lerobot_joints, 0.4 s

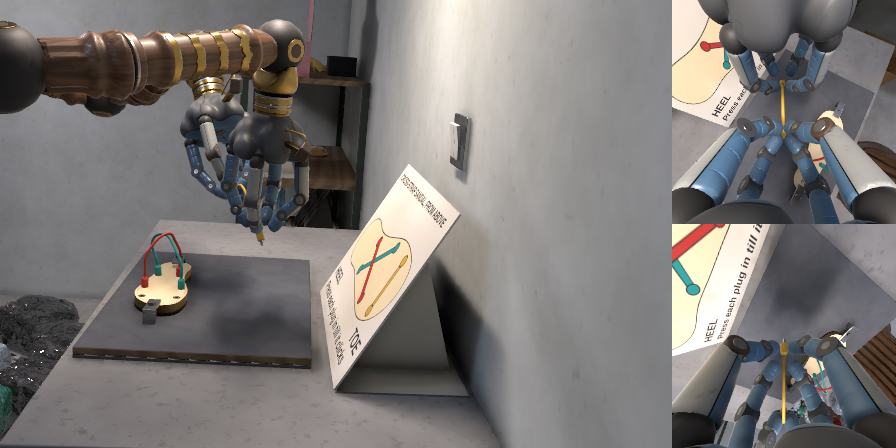R joints 17 86 -80 62 88 -96 -122, 834 -48 182, -6 9 -99, -97 23 8, 25, tips 0 -23 179, 22 0 179, 0 22 179, -22 0 179. L joints 42 75 -75 102 80 -71 131, 776 48 213, 29 -51 -81, -33 -85 42, 8, tips 0 13 178, 14 -1 178, 1 -14 178, -14 1 178. Torso joints 323. Camera 886 -1251 468, 6 97 -23, 100 -4 7
{"right_j1.pos": 16.8, "right_j2.pos": 86.4, "right_j3.pos": -79.6, "right_j4.pos": 61.8, "right_j5.pos": 87.8, "right_j6.pos": -95.7, "right_j7.pos": -121.5, "right_grip.pos": 13, "right_thumb_x.pos": 0.0, "right_thumb_y.pos": -22.6, "right_thumb_z.pos": 178.7, "right_index_x.pos": 22.2, "right_index_y.pos": -0.1, "right_index_z.pos": 179.0, "right_middle_x.pos": -0.1, "right_middle_y.pos": 22.1, "right_middle_z.pos": 179.1, "right_ring_x.pos": -22.3, "right_ring_y.pos": 0.1, "right_ring_z.pos": 178.8, "left_j1.pos": 41.5, "left_j2.pos": 74.6, "left_j3.pos": -75.0, "left_j4.pos": 101.7, "left_j5.pos": 79.7, "left_j6.pos": -71.2, "left_j7.pos": 130.7, "left_grip.pos": 4, "left_thumb_x.pos": 0.0, "left_thumb_y.pos": 13.3, "left_thumb_z.pos": 178.5, "left_index_x.pos": 14.3, "left_index_y.pos": -1.4, "left_index_z.pos": 178.4, "left_middle_x.pos": 1.1, "left_middle_y.pos": -14.5, "left_middle_z.pos": 178.2, "left_ring_x.pos": -13.9, "left_ring_y.pos": 1.0, "left_ring_z.pos": 178.2, "t1.pos": 322.6}

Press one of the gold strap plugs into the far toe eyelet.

{"right_j1.pos": 16.9, "right_j2.pos": 86.0, "right_j3.pos": -81.4, "right_j4.pos": 62.5, "right_j5.pos": 88.3, "right_j6.pos": -93.9, "right_j7.pos": -120.9, "right_grip.pos": 7, "right_thumb_x.pos": 0.0, "right_thumb_y.pos": -17.6, "right_thumb_z.pos": 178.7, "right_index_x.pos": 16.6, "right_index_y.pos": -0.1, "right_index_z.pos": 179.0, "right_middle_x.pos": -0.1, "right_middle_y.pos": 16.1, "right_middle_z.pos": 179.1, "right_ring_x.pos": -17.1, "right_ring_y.pos": 0.1, "right_ring_z.pos": 178.9, "left_j1.pos": 41.5, "left_j2.pos": 74.6, "left_j3.pos": -75.0, "left_j4.pos": 101.7, "left_j5.pos": 79.7, "left_j6.pos": -71.2, "left_j7.pos": 130.7, "left_grip.pos": 0, "left_thumb_x.pos": 0.0, "left_thumb_y.pos": 10.4, "left_thumb_z.pos": 177.2, "left_index_x.pos": 10.1, "left_index_y.pos": -0.4, "left_index_z.pos": 176.2, "left_middle_x.pos": 0.1, "left_middle_y.pos": -10.5, "left_middle_z.pos": 176.0, "left_ring_x.pos": -9.9, "left_ring_y.pos": 0.0, "left_ring_z.pos": 176.0, "t1.pos": 322.1}
